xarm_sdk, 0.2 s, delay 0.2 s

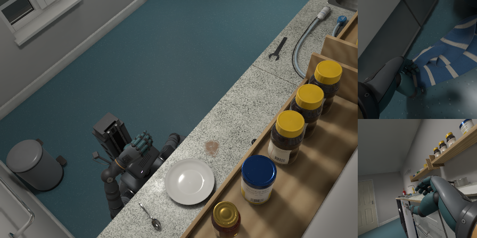R 160 27 994, -22 97 -13, 67 25 70, 45, tips 15 17 124, 21 77 125, 4 77 125, -13 77 122, -27 80 109. L 223 393 17, 1 -1 -100, -82 57 -1, 45, tips 15 -17 124, 21 -77 126, 4 -76 125, -13 -78 121, -28 -79 109. Camera 866 -317 2136, -45 36 -82, 76 64 -14
right.set_servo_cartesian([160.3, 27.5, 993.8, 100.5, -44.7, -174.3])
right.set_gripper_position(400)
right.move_thumb(15.0, 16.8, 124.2)
right.move_index(21.1, 76.9, 125.3)
right.move_middle(4.1, 76.9, 125.0)
right.move_ring(-12.9, 77.3, 121.8)
right.move_little(-27.3, 79.7, 109.4)
left.set_servo_cartesian([222.6, 393.4, 16.6, -179.3, 0.1, -124.6])
left.set_gripper_position(397)
left.move_thumb(14.7, -16.8, 124.2)
left.move_index(20.7, -77.1, 125.6)
left.move_middle(3.5, -76.2, 125.4)
left.move_ring(-12.7, -77.6, 121.4)
left.move_little(-27.5, -79.1, 109.4)

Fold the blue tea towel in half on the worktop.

right.set_servo_cartesian([160.7, 27.3, 993.8, 100.4, -44.7, -174.3])
right.set_gripper_position(401)
right.move_thumb(15.1, 17.0, 124.0)
right.move_index(21.1, 77.2, 125.3)
right.move_middle(4.0, 76.8, 125.0)
right.move_ring(-12.9, 77.2, 121.8)
right.move_little(-27.2, 79.6, 109.4)
left.set_servo_cartesian([224.3, 392.1, 16.1, -179.3, 0.1, -124.6])
left.set_gripper_position(400)
left.move_thumb(14.7, -16.9, 124.6)
left.move_index(20.7, -76.1, 125.6)
left.move_middle(3.6, -76.4, 125.3)
left.move_ring(-12.7, -76.6, 121.4)
left.move_little(-27.4, -78.8, 109.2)
